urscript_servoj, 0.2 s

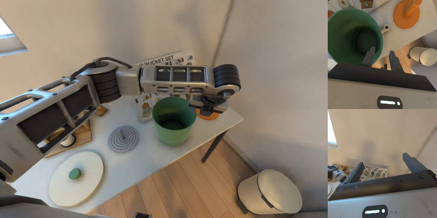R joints 82 55 -15 126 -100 76 7, 390 -180 684, 81 58 -7, 55 -72 43, 110. L joints 77 -2 -87 84 -123 95 80, 451 -76 205, 33 8 -94, -6 -99 -11, 40. Torso joints 470. Base. Head 9 49. Camera 117 12 580, 65 10 -75, 15 -99 0
servoj([1.4394, 0.9521, -0.2578, 2.2013, -1.7492, 1.3346, 0.1286]) # right
rq_move(0) # right
servoj([1.3419, -0.0324, -1.5244, 1.4677, -2.1496, 1.6513, 1.3944]) # left
rq_move(162) # left
set_torso([0.470])
set_base([0.000, 0.000, 0.0000])
set_head([0.1497, 0.8501])

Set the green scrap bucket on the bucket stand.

servoj([1.3155, -0.0283, -1.5482, 1.4391, -2.1734, 1.6119, 1.3808]) # left
set_head([0.1487, 0.8493])
